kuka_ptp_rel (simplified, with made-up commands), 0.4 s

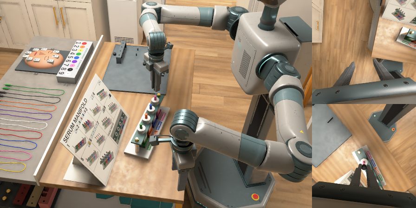R joints 90 20 -81 109 -87 99 65, 526 -25 209, 0 0 -100, -41 91 0, 18. L joints 104 70 -88 95 -84 104 -154, 554 520 277, 0 0 -100, 0 -100 0, 71. Torso joints 752. Base. Camera 754 1086 1181, -15 -71 -69, -98 19 2

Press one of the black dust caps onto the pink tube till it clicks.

R: PTP_REL {A1 -1.40, A2 0.13, A3 -0.92, A4 0.22, A5 -1.68, A6 -0.91, A7 -0.15}
R: GRIP(0.1)
